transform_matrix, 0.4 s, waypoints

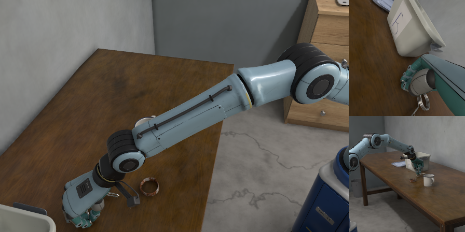R 496 894 20, 20 -1 -98, 6 100 0, 0, tips 18 48 147, 28 62 149, 8 64 148, -12 48 75, -25 46 68. Camera 15 902 741, 65 -38 -66, -51 -86 -1
matrix: -0.978 0.061 0.200 0.496 0.059 0.998 -0.012 0.894 -0.200 0.000 -0.980 0.020; gripper: 0.000; thumb: 0.018 0.048 0.147; index: 0.028 0.062 0.149; middle: 0.008 0.064 0.148; ring: -0.012 0.048 0.075; little: -0.025 0.046 0.068

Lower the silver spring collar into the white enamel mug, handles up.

matrix: -0.991 0.130 0.021 0.513 0.129 0.991 -0.043 0.861 -0.026 -0.040 -0.999 0.078; thumb: 0.019 0.058 0.144; index: 0.027 0.057 0.147; middle: 0.007 0.058 0.146; ring: -0.012 0.049 0.070; little: -0.025 0.047 0.063
